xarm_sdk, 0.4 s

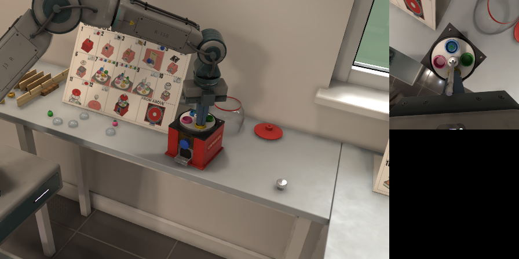R 480 444 138, -5 7 -100, 80 60 0, 1. Base. Camera 780 -420 718, -29 78 -56, 92 39 7
arm.set_servo_cartesian([480.2, 444.2, 137.6, 180.0, -4.9, 126.6])
arm.set_gripper_position(5)
base.move(0.0, 0.0, 0.0)

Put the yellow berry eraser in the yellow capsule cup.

arm.set_servo_cartesian([480.6, 444.0, 137.8, 179.9, -4.9, 126.7])
arm.set_gripper_position(98)
base.move(0.1, 0.0, 0.0)
